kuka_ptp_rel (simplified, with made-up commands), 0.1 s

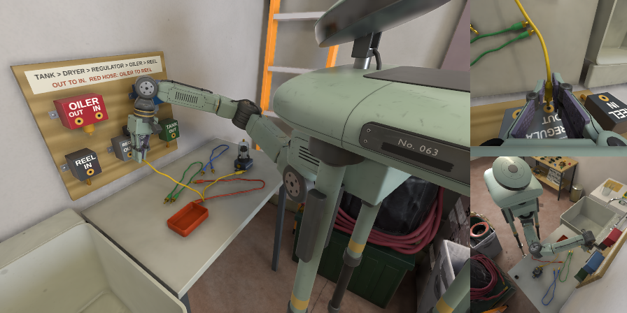R joints 15 101 -71 85 103 -94 55, 712 317 179, 3 27 -96, -32 91 25, 13. Torso joints 608. Base. Camera -76 476 577, 70 -52 -49, -60 -80 -1

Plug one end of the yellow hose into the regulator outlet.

PTP_REL {A1 -0.43, A2 -0.04, A3 -0.13, A4 -1.00, A5 -0.22, A6 -0.06, A7 -0.62}
GRIP(0.3)
